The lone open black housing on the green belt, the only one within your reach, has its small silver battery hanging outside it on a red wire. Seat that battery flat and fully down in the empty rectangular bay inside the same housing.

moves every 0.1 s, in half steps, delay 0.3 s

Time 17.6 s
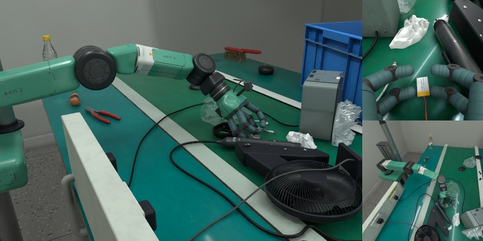C523 R550604457564568464450500413020t518482630i518518630m482518630r482482630e441549451

Ri500497499
hold
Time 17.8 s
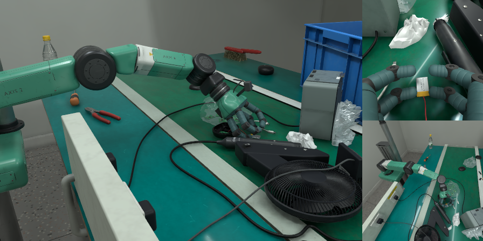C523 R550604457564568464450500413014t518485629i518515629m482516629r482484629e441549451

hold
Rt500497502i500505503m500499501r500501501
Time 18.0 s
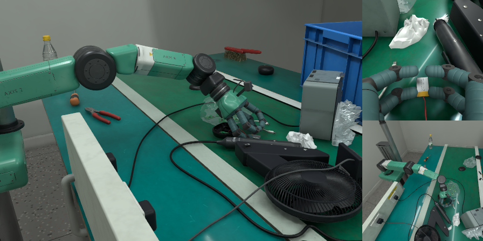C523 R550604457564568464450500413005t518489628i518510627m482515629r482484630e441549451

Rm500499502
Ri500504503m500498502r500502501
R500500500t500499501
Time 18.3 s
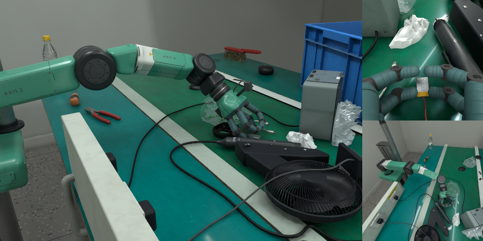C523 R550604457564568464450500413005t518489628i518509627m482515629r482484630e441549451

R500498500r500503500
R502498499m500497500
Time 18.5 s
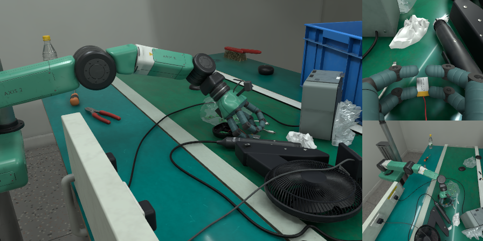C523 R550604457564568464450500413010t518487630i518513629m482516630r482484631e441549451

R502494499m500497499
R500492500r500503499
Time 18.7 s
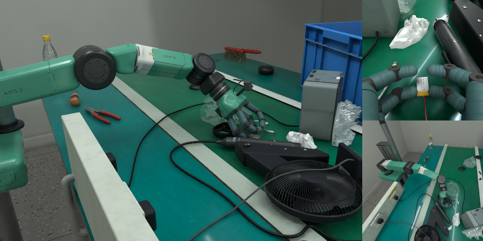C523 R550604457564568464450500413012t518486630i518514630m482516631r482484631e441549451

R500486500
R500480500m500497498
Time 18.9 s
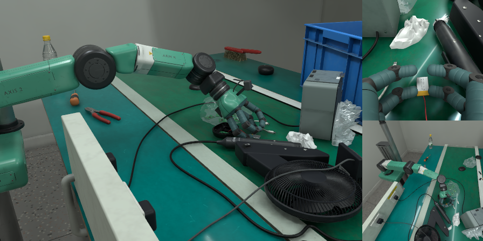C523 R550603457564568464450500413013t518486631i518514631m482515632r482485631e441549451

R498476501503500503500
R493470504510500508500r500503498
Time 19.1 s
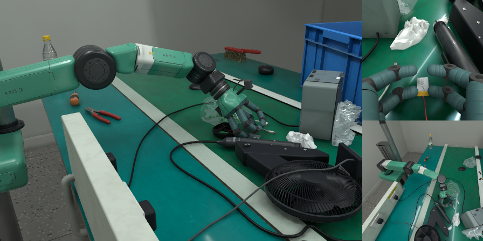C523 R550603457563568464450500413013t518486631i518514631m482515632r482485632e441549451

R481466505518502512500m500497498
R468464502520502513500
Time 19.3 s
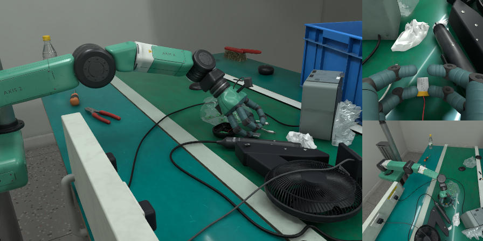C523 R550600457563568464450500413013t518486631i518514631m482515632r482485632e441547451

R456472497521502515500
R444480492521502515500m500497498r500504498
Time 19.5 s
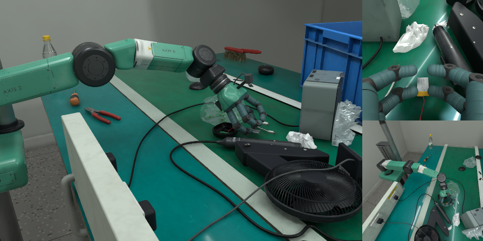C523 R549597458561572467450503414013t518486631i518514631m482515632r482485632e440543450

R440488493520502513500m500496497
R440494501520504513500
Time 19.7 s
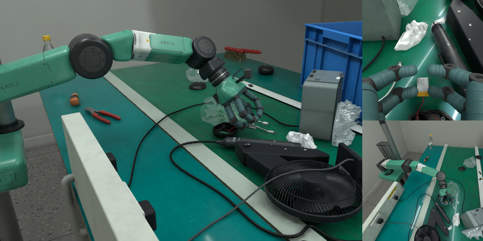C523 R545594458557577472449506414013t518486631i518514631m482515631r482485631e439534448

R450506515519504516500r500504497
R463520531519502516500
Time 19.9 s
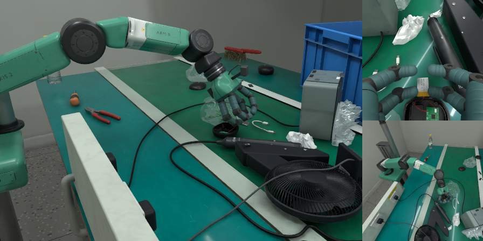C523 R541592458554581476448509415013t518486631i518514631m482515631r482485631e437529446

R483528538521502515500
R505528536520502513500
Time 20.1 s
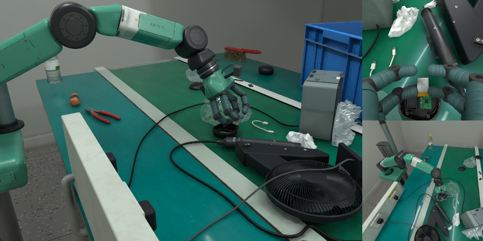C523 R533592458549585482446514417013t518486631i518514631m482515631r482485631e433519444

R519524526515502510500r500505498
R522518519508500506500m500495498
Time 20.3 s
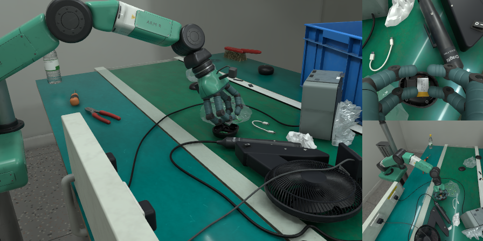C523 R530593460545588486445515418013t518486631i518514631m482515631r482485631e433519444

R516510512
hold
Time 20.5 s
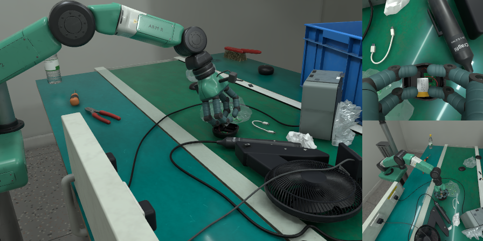C523 R530596464541591492444519420013t518486631i518514631m482515631r482485631e435522444

hold
hold
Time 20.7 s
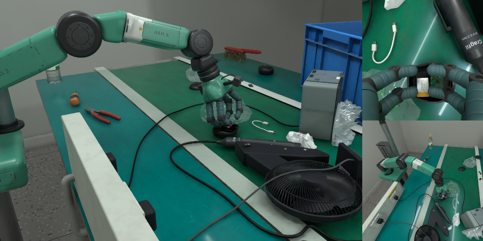C523 R532599467538592495443520420013t518486631i518514631m482515631r482485631e438530445

R502500499r500506497
R502502499
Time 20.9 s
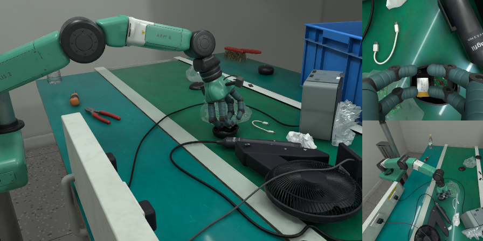C523 R533599468538592495443520420013t518486631i518514631m482515631r482485631e438531445

R503508497m500494497
R505512495502502499500
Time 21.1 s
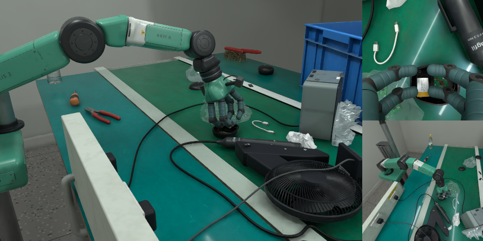C523 R533599467538592495443520420013t518486631i518514631m482515631r482485631e438531445

R505514497
R501510498
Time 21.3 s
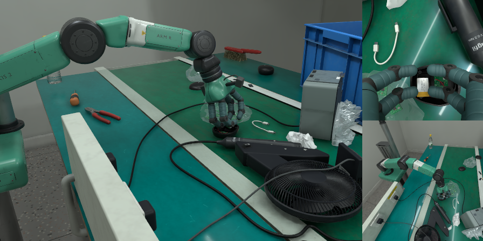C523 R533600467538592495443520420013t518486631i518514631m482515631r482485631e439531445

R502506499
R501504498
